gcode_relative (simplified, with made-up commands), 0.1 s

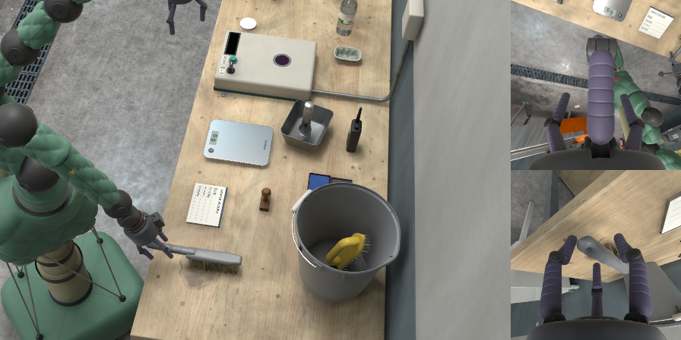R 226 -448 58, 29 -29 -91, 71 71 0, 63. L 568 -66 473, 0 0 -100, 0 -100 0, 102. Camera -116 -1249 1649, 38 45 -81, 80 -60 4

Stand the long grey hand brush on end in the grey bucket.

T1 G91 G1 X-0.8 Y0.7 Z0.1 A0.2 B0.1 C0.0 S22.9
